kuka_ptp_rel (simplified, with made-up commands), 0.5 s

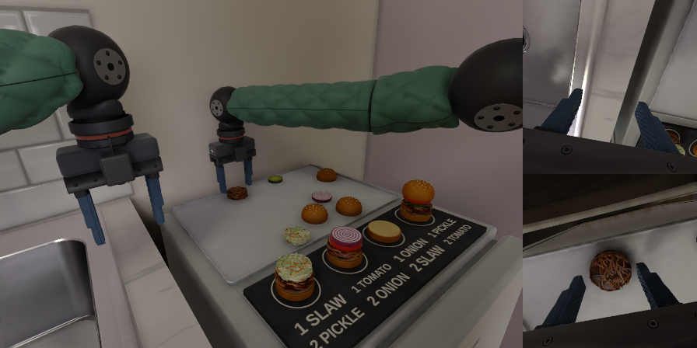R joints 51 5 -48 51 38 -89 21, 956 -15 40, 0 0 -100, 18 -98 0, 67. L joints 40 44 -55 108 57 -96 61, 696 230 134, -1 0 -100, 18 -98 0, 69. Torso joints 915. Base. Camera 304 190 337, 85 -37 -37, -41 -91 -5

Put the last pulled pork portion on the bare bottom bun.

R: PTP_REL {A1 -0.41, A2 -0.43, A3 -0.13, A4 -1.59, A5 -0.47, A6 1.84, A7 -0.58}
L: PTP_REL {A1 0.01, A2 -0.01, A3 -0.01, A4 0.05, A5 -0.02, A6 -0.03, A7 0.05}
